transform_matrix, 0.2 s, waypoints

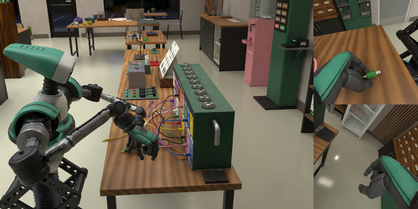R 474 -328 263, 1 0 -100, 99 -17 1, 14, tips 15 27 124, 15 67 125, 7 43 74, -10 40 66, -21 39 59. L 374 191 15, -44 -14 -89, -24 97 -4, 8, tips 17 -29 125, 15 -60 126, 7 -43 74, -10 -40 66, -22 -39 59. Base. Camera 469 -1383 875, 4 93 -36, 100 -5 -2
right matrix: 0.172 0.985 0.011 0.474 0.985 -0.172 -0.003 -0.328 -0.001 0.011 -1.000 0.263; gripper: 0.014; thumb: 0.015 0.027 0.124; index: 0.015 0.067 0.125; middle: 0.007 0.043 0.074; ring: -0.010 0.040 0.066; little: -0.021 0.039 0.059
left matrix: -0.867 -0.237 -0.437 0.374 -0.194 0.971 -0.141 0.191 0.458 -0.037 -0.888 0.015; gripper: 0.008; thumb: 0.017 -0.029 0.125; index: 0.015 -0.060 0.126; middle: 0.007 -0.043 0.074; ring: -0.010 -0.040 0.066; little: -0.022 -0.039 0.059
base: 0.000 0.000 0.000

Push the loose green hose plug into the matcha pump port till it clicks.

right matrix: 0.172 0.985 0.011 0.475 0.985 -0.172 -0.002 -0.328 -0.001 0.011 -1.000 0.263; thumb: 0.015 0.026 0.124; middle: 0.006 0.043 0.073; little: -0.021 0.039 0.060
left matrix: -0.866 -0.237 -0.439 0.372 -0.191 0.971 -0.146 0.190 0.461 -0.043 -0.886 0.010; gripper: 0.000; thumb: 0.015 -0.034 0.125; index: 0.016 -0.055 0.126; middle: 0.007 -0.044 0.073; little: -0.021 -0.039 0.058
